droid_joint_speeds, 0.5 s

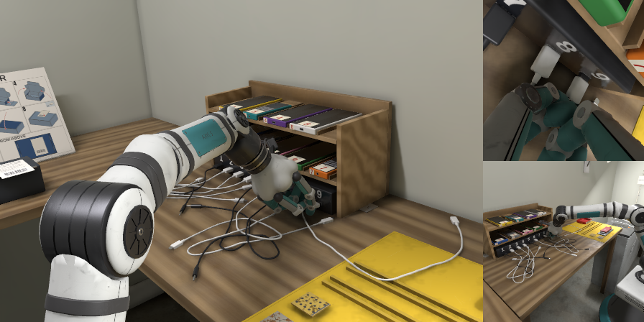R joints -42 22 75 -34 64 148, 638 347 16, 60 -14 -79, -13 -99 8, 4, tips 0 -5 141, -20 7 91, 1 11 146, 13 2 116, 10 -9 116. Torso joints 243. Base. Camera 103 -381 459, 45 83 -34, 86 -50 -7

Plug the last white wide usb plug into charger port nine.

[-0.02, 0.04, -0.03, -0.06, 0.05, 0.01, 0.98, 0.000, 0.000, 0.000, 0.000, 0.000, 0.000, 0.000, 0.000, 0.000, 0.000, 0.000, 0.000, 0.000, 0.000, 0.000, 0.000, 0.000, 0.000, 0.000]
